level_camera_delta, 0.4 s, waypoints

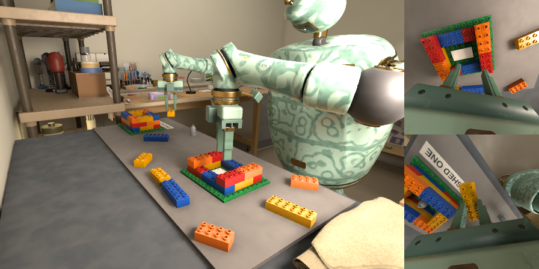R -141 219 1098, 0 100 0, 100 0 10, 24. L 55 222 566, -1 100 0, 18 0 -98, 48. Base. Camera 323, 0 30 95, 100 0 0

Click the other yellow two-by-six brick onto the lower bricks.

R554482394500487499476 L575510417499564499500 B500500500
